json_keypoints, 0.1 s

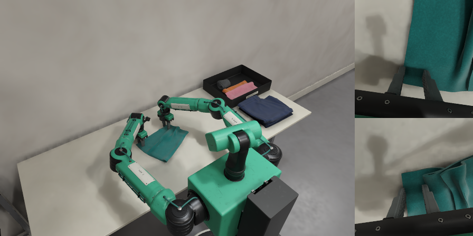R 795 -136 867, -1 0 -100, -97 -24 1, 32. L 758 86 867, 0 1 -100, -99 -17 -1, 34. Base. Camera -321 503 2039, 63 -42 -65, -57 -82 -3
{"right": {"points": [795.9, -135.9, 987.0, 820.0, -129.9, 866.8, 769.8, -142.5, 867.3]}, "left": {"points": [757.7, 85.1, 987.1, 731.5, 81.5, 866.9, 784.9, 90.6, 867.2]}, "base": [0.0, 0.0, 0.000]}

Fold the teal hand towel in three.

{"right": {"points": [795.1, -135.7, 981.1, 817.8, -129.9, 860.9, 770.3, -141.8, 861.3]}, "left": {"points": [757.2, 85.0, 984.7, 731.0, 81.4, 864.6, 784.4, 90.5, 864.9]}}
